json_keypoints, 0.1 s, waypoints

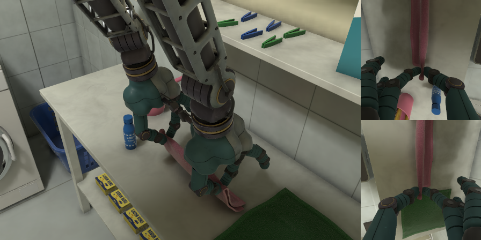R 767 -139 117, 25 5 -97, 97 -1 25, 1, tips 0 -17 232, 37 124 232, 0 12 235, -37 124 232. L 775 108 117, 26 -5 -96, -97 0 -26, 1, tips 0 20 232, 37 -124 232, 0 -10 235, -37 -124 232. Camera 321 -528 753, 50 63 -60, 79 -62 1
{"right": {"points": [736.7, -145.5, 232.8, 756.3, -138.9, 114.1, 776.8, -139.0, 119.4], "thumb": [0.0, -17.1, 231.9], "index": [36.8, 124.1, 232.0], "middle": [0.0, 12.4, 235.0], "ring": [-36.8, 123.8, 231.9]}, "left": {"points": [743.7, 114.0, 232.4, 764.3, 107.6, 113.8, 785.0, 107.5, 119.4], "thumb": [0.0, 19.6, 231.8], "index": [36.8, -124.1, 231.9], "middle": [0.0, -10.1, 235.2], "ring": [-36.8, -124.1, 231.8]}}

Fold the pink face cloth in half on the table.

{"right": {"points": [710.1, -148.0, 213.1, 733.5, -141.2, 95.2, 752.7, -141.4, 100.7], "thumb": [0.0, 8.3, 220.3], "index": [36.9, 124.7, 232.2], "middle": [0.0, -26.1, 214.5], "ring": [-36.9, 124.5, 232.1]}, "left": {"points": [717.5, 112.3, 204.2, 741.7, 106.3, 86.4, 760.9, 106.2, 92.0], "thumb": [0.0, -5.7, 220.5], "middle": [0.0, 28.6, 213.5]}}
